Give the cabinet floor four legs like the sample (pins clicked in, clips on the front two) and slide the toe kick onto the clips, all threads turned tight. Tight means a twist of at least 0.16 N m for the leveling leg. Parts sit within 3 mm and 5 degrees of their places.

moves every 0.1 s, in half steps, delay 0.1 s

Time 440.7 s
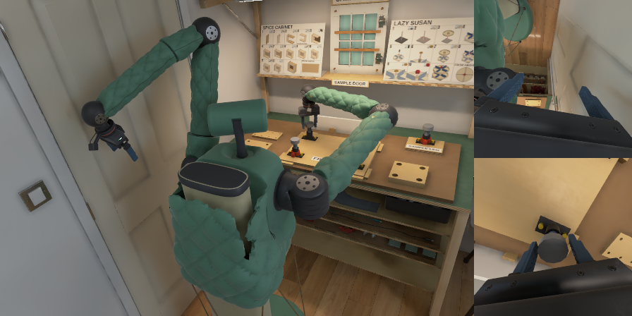C531 R575722678500600501401500488060e631663564 L367645523508594534420485559110e458555572

hold
hold
R501496498500500500460
R501496498500500500460
R499496496500500500460
R499498496500500500490
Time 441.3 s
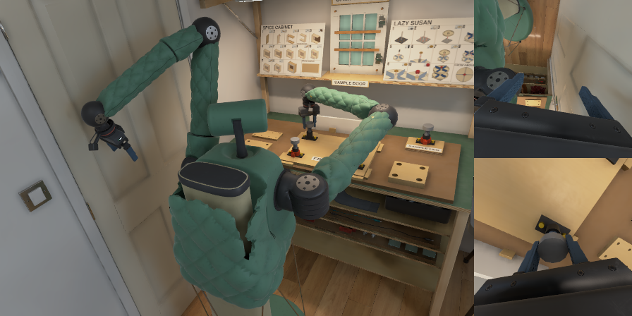C531 R576722678500600500401500487048e631663564 L367645523508594534420485559110e458555572

R499498498500508500490
R501502498500522500490
R499504498500546500500
R501504496500578500500
R499504498500602500500e493492504
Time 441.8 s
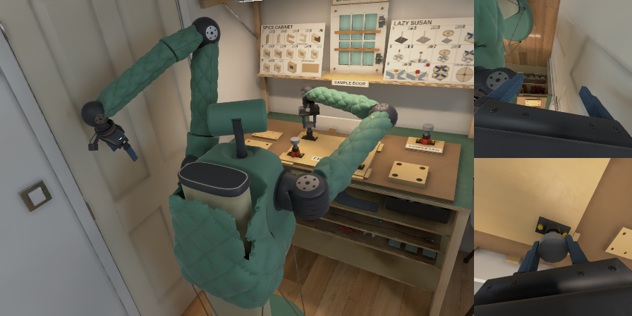C531 R575722678500600501402500520048e630662564 L367646523508594534420485558110e458555572

R499504498500610500500
R499504498500612500500
R499504496501612502500
R499504498501612502500e493488504
R499504498501610502500
